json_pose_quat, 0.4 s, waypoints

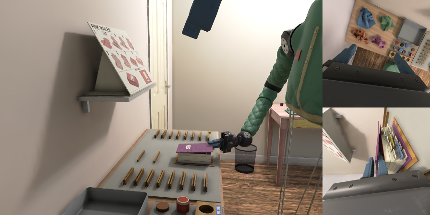R 461 -294 88, 94 35 -4, 4 -22 -97, 14. L 586 762 604, 36 2 -93, 4 -100 0, 110. Base. Camera 599 1050 573, 9 -97 -21, -100 -9 -1
{"right": {"position": [0.461, -0.294, 0.088], "rotation": [0.519, -0.635, 0.343, -0.457], "gripper": 0.014}, "left": {"position": [0.586, 0.762, 0.604], "rotation": [0.005, -0.983, -0.021, -0.184], "gripper": 0.110}, "base": [0.000, 0.000, 0.000]}

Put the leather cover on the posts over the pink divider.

{"right": {"position": [0.428, -0.300, 0.089], "rotation": [0.520, -0.635, 0.343, -0.458]}, "left": {"position": [0.586, 0.761, 0.604]}}
